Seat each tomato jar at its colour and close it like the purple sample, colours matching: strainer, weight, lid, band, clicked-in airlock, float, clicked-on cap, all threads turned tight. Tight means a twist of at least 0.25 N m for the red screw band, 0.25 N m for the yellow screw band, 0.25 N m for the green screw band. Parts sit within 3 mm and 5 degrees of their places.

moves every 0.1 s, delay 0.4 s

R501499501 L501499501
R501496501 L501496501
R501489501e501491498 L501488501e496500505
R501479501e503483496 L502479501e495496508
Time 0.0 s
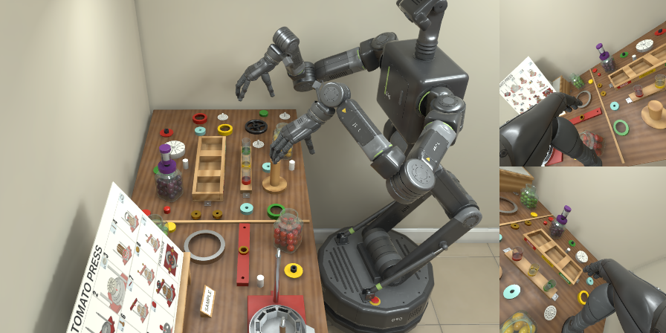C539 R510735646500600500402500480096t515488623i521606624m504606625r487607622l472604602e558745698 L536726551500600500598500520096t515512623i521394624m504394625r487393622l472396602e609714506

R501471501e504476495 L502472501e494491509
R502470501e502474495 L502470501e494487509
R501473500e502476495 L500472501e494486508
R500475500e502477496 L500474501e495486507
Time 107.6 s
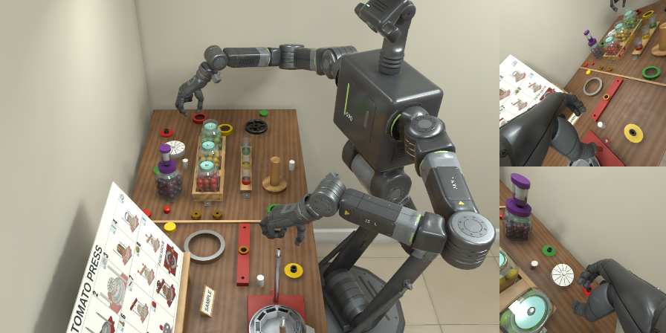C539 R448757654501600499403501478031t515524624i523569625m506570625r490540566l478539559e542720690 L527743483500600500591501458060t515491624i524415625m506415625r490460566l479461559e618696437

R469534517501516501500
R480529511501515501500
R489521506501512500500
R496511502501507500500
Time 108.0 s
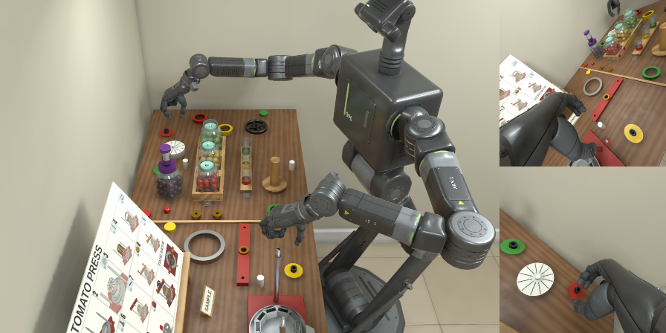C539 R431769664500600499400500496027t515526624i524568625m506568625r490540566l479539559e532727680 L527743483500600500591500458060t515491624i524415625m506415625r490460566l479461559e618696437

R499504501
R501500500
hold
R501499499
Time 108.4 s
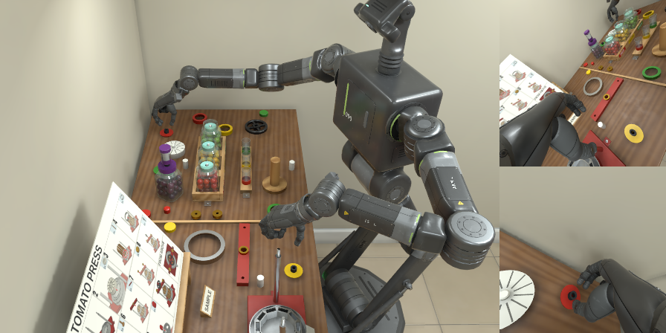C539 R422780669500600499401500516028t515525624i524569626m506568625r490540566l479539560e524731670 L526743482500600500591500458060t515491624i524415625m506415625r490460566l479461559e618696437

hold
hold
R501503499
R502508499t500501500i500498500m500499500
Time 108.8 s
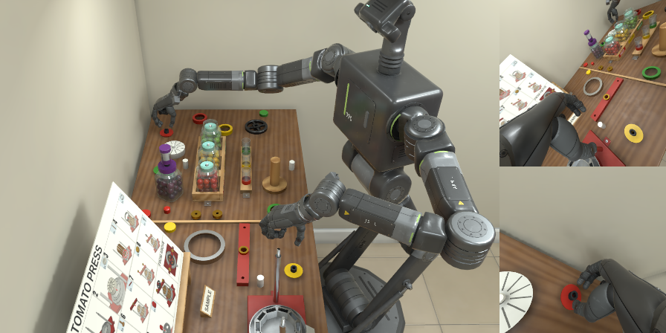C539 R421782670500600500402500518028t515525624i524569626m506568625r490540566l479539560e524731669 L527743482500600500591500458060t515491624i524415625m506415625r490460566l479461559e618696437

R502513499t500505500i500494500m500495500
R502514499
R501511500t500505500i500494500m500495500
Rt500504500i500494500m500495500
R501501500t500504500i500494500m500495500
R501500499t500504500i500494500m500495500
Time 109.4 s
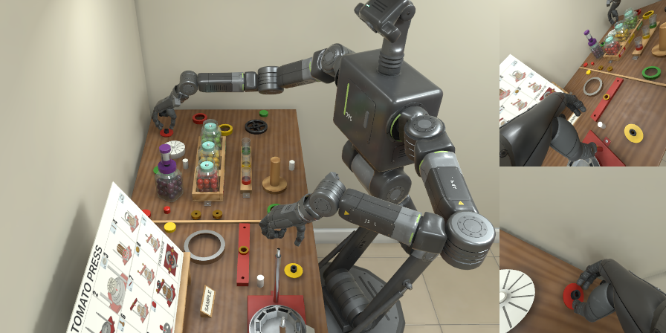C539 R422785669500600500402500518025t515526624i524566626m506566625r490540566l479539560e524732668 L527743482500600500591500458060t515491624i524415625m506415625r490460566l479461559e618696437

Rt500502499i500498499m500499499
Rt501508497i499497498m500498498r500500498l500500499
Rt501513496i499495498m500495498r500500497l500500497
Rt501514496i498494498m499494498l501500497
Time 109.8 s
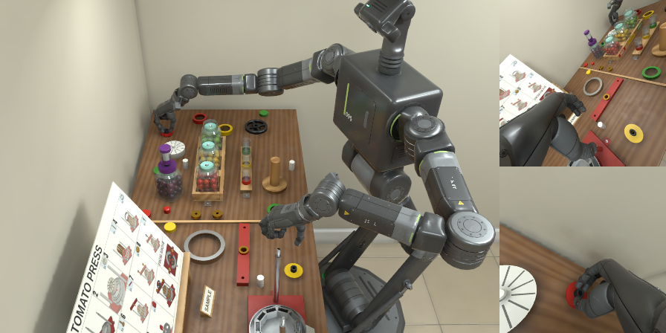C539 R422788670500600500402500518013t515531625i524559626m506560625r490540566l479539560e524733667 L527743482500600500591500458060t515491624i524415625m506415625r490460566l479461559e618696437

Ri498493497r500500497
R501497500t501513496m500493497r500500497l501501497
R501489501r500500497
R502479499500498501500i499493498r500500497l500500498
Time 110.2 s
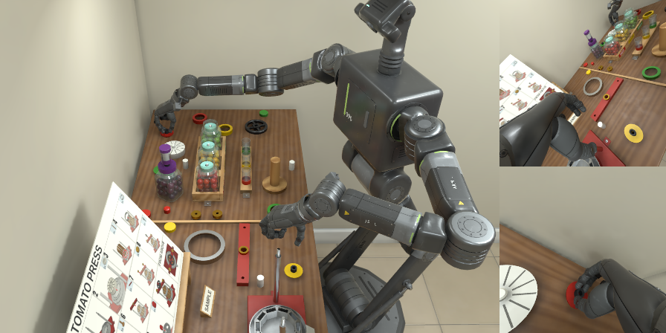C539 R422788669500600500402500518011t515532624i524558625m506559625r490540565l479539559e524734667 L527743482500600500591500458060t515491624i524415625m506415625r490460566l479461559e618696437

R505470492500492501500r500500497l500500498
R511466482500486500500
R517464470500484500500
R521465463500485500500r499501498l500501498
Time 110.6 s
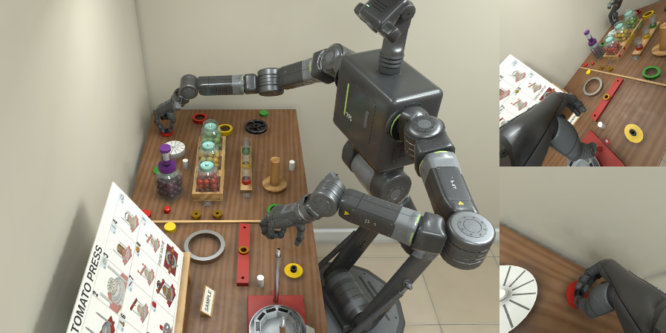C539 R422787669500600500402500518010t515533624i523558625m506559625r490540561l479540555e524733668 L527743482500600500591500458060t515491624i524415625m506415625r490460566l479461559e618696437

R524468458500487500500
R525470456499489499500
R526473454499490499500r500502499l500501499
R526475453499490499500
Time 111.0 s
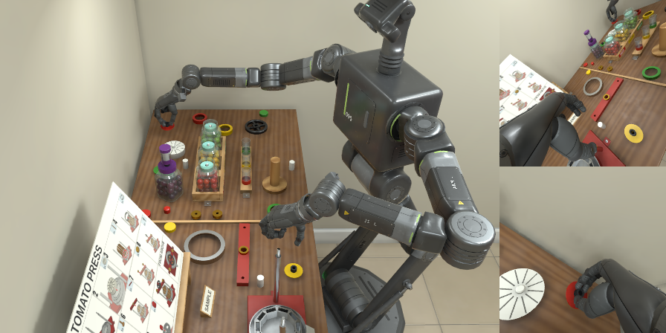C539 R425775663499600500400499503010t515533624i524557625m507559625r491540558l479540553e527731673 L527743483500600500591500458060t515491624i524415625m506415625r490460566l479461559e618696437

R527477452500490500500
R527477452500490500500
R526479452500491500500
R526481452499491499500
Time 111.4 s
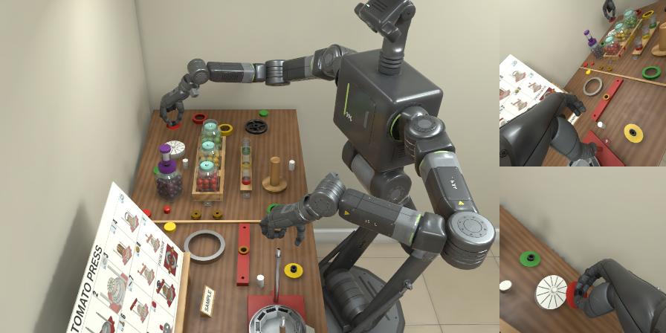C539 R433765649499600500401499489010t515533624i524557625m507559625r490541557l478541551e530729678 L527743482500600500591500458060t515491624i524415625m506415625r490460566l479461559e618696437

R527483451499490499500
R527484451500490499500
R528486451500490500500
R528488450500489500500
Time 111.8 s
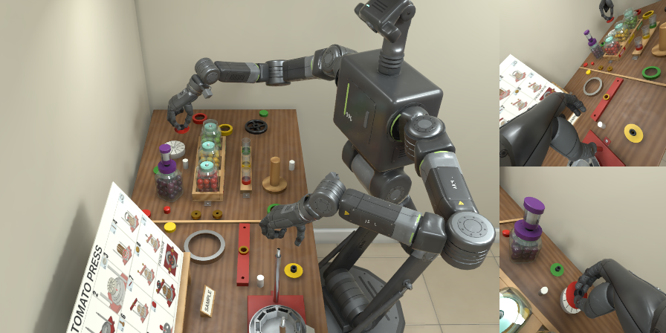C539 R445755628499600501403499475010t515533624i524557625m507559625r490542556l478542551e530730677 L527743482500600500591500458060t515491624i524415625m506415625r490460566l479461559e618696437

R528492450499487500500
R527495452500486500500
R525502457500485499500
R520507465500485499500
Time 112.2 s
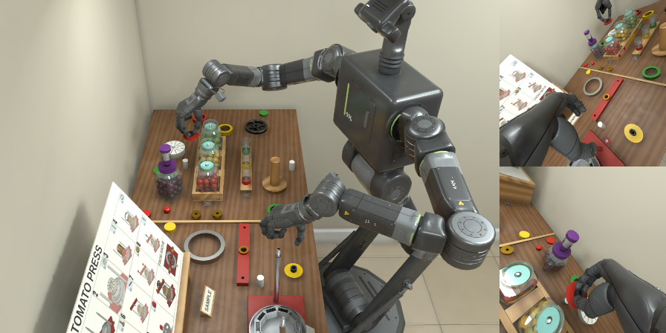C539 R455749609500600501407500462010t515533624i524557625m507559625r490542556l478542551e526732672 L527743482500600500591500458060t515491624i524415625m506415625r490460566l479461559e618696437

R513512478499487500500
R506512490499490500500
R503509498
R501504500
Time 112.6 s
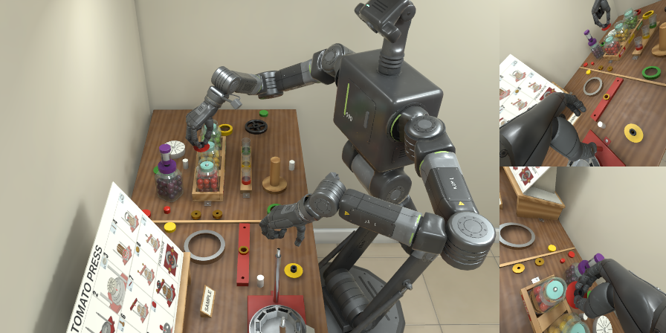C539 R466747590499600501416500446010t515533624i524557625m507559625r490542556l478542551e522735663 L527743482500600500591501458060t515491624i524415625m506415625r490460566l479461559e618696437

R500501501
hold
hold
hold
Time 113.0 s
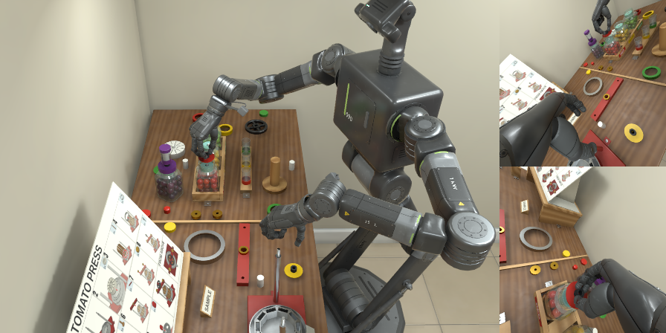C539 R469752584500600500424500435010t515533624i524557625m507559625r490542556l478542551e522737661 L527743482500600500591501458060t515491624i524415625m506415625r490460566l479461559e618696437

hold
hold
R501499502500499500500
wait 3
R500501500
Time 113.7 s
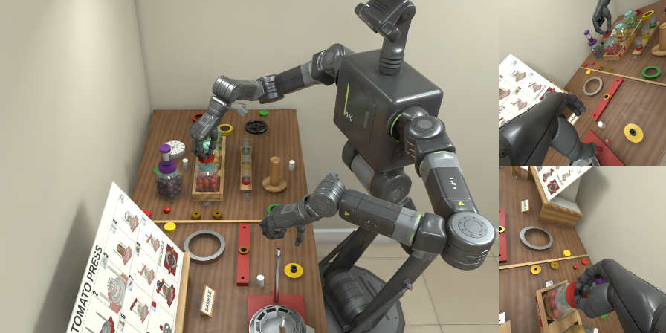C539 R469752584500600500424500435010t515533624i524557625m507559625r490542556l478542551e522737661 L527743482500600500591501458060t515491624i524415625m506415625r490460566l479461559e618696437

R500504499
R500507500
R500507500
R500507501
R501506501t500510497i499495498m499495497
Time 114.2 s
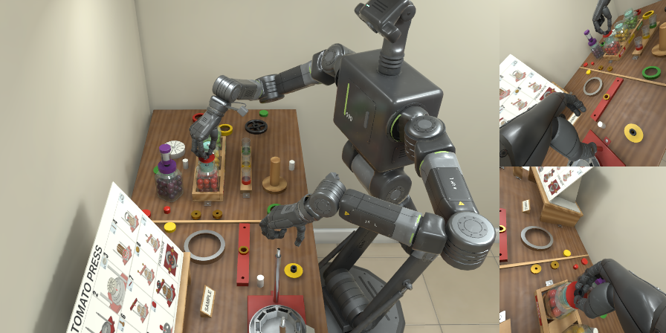C539 R469753584500600500425500434010t515533624i524557625m507559625r490542556l478542551e523737662 L527743482500600500591501458060t515491624i524415625m506415625r490460566l479461559e618696437

Rt500503499i500498499m500498499
Rt500499500i500501500m500501500
R500499501t500499500m500501500
Rt500498500i500502500m500502500
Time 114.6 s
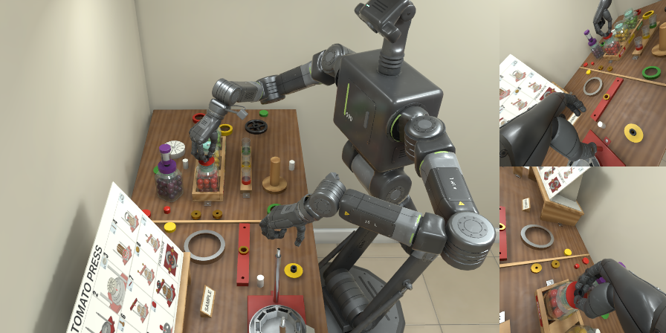C539 R469756584500600500425500434010t515533624i524557625m507559625r490542556l478542551e523738662 L527743482500600500591501458060t515491624i524415625m506415625r490460566l479461559e618696437

Rt500498500i500502500m500502500
Rt500494500i500507500m500507500r500499501l500499501
Rt500496500i499508500r500497503
Ri499506500r500498506l501498505
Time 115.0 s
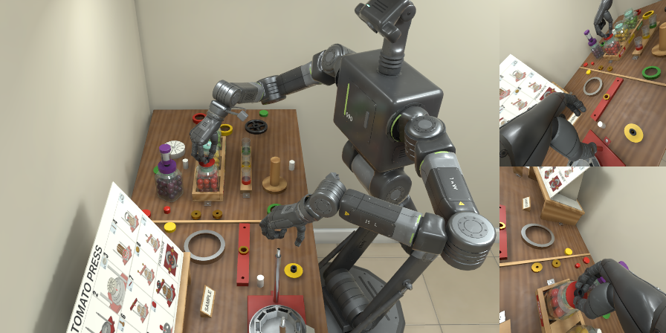C539 R469757584500600500425500434013t516532624i524559625m507560625r490542556l478542551e524739662 L527743482500600500591501458060t515491624i524415625m506415625r490460566l479461559e618696437

Ri500502500l501499504
R500494500
R500486500r500500502l501498503
R499474501t500499500i500501500m500501500r500500502
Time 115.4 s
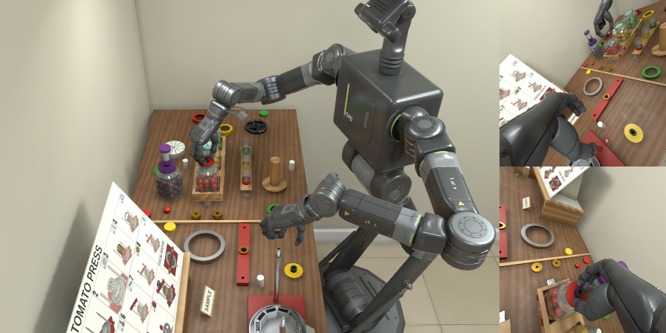C539 R469757584500600500425500434024t515527624i524565625m506566625r490541557l478541551e524738662 L527743482500600500591501458060t515491624i524415625m506415625r490460566l479461559e618696437

R497464503500498500500r500500502l500499502
R490461507500496500500r500500502l500500501
R481467513500495500500r500500502
R471478519500495500500l500501501
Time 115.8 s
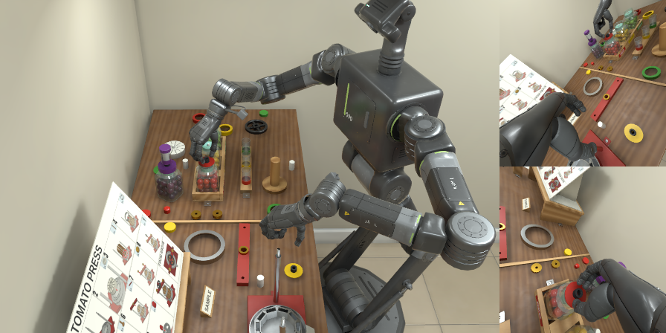C539 R469755584500600500425500434026t515527624i524567625m506568625r490540562l479540555e523738662 L527743482500600500591501458060t515491624i524415625m506415625r490460566l479461559e618696437

R462489525500495500500
R457501528500495500500l500501501
R455512529500495501500
R457521528500495501500
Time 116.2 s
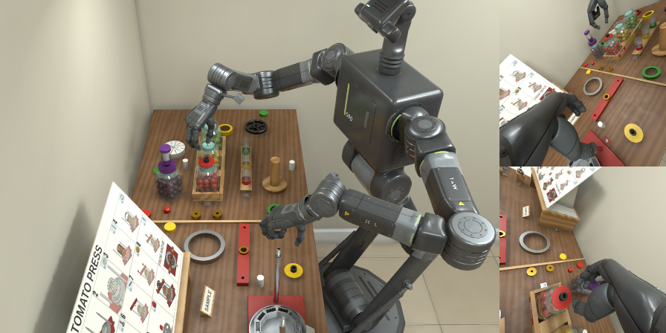C539 R465741586500600500428500431028t515526624i524568625m506568625r490540565l479538558e518732661 L527743482500600500591501458060t515491624i524415625m506415625r490460566l479461559e618696437

R459528526500496501500
R463533524500496500500
R466537522500496500500
R470541519500496501500
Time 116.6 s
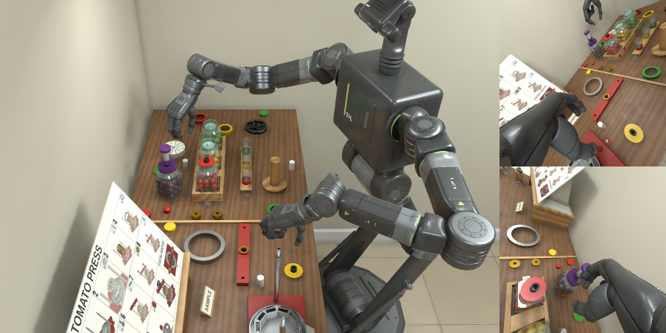C539 R449741596500600500433500426028t515526624i524568625m506569625r490540566l479539559e515727661 L527743482500600500591501458060t515491624i524415625m506415625r490460566l479461559e618696437

R473545517500496501500
R479548513500496501500
R487548509500496501500
R494543505501496501500
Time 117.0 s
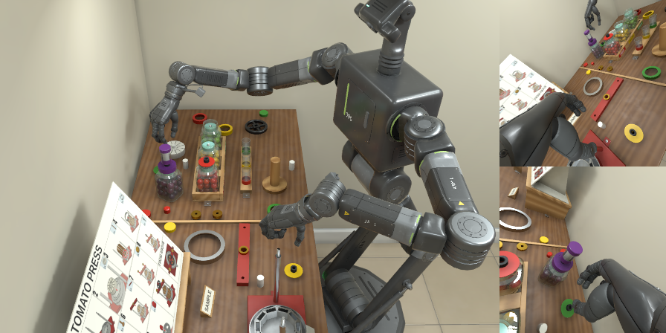C539 R435751605501600500437500423028t515526624i524568625m506569625r490540566l479539559e513727657 L527743482500600500591501458060t515491624i524415625m506415625r490460566l479461559e618696437

R498532503
R500519501
R501509501
R502503500
